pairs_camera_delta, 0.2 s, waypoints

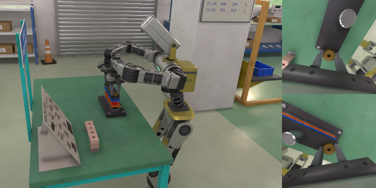R -230 -85 1934, -7 91 40, -84 -27 48, 35. L -168 -7 1767, -7 91 40, 89 -13 43, 35. Base. Camera 861, 6 -91 -40

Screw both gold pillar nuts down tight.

R: position x=-1 y=+0 z=+0 rotation rx=-1.7 ry=+26.1 rz=+11.4 grip=-8 | L: position x=+0 y=+1 z=-1 rotation rx=-1.7 ry=+25.6 rz=+11.2 grip=-8
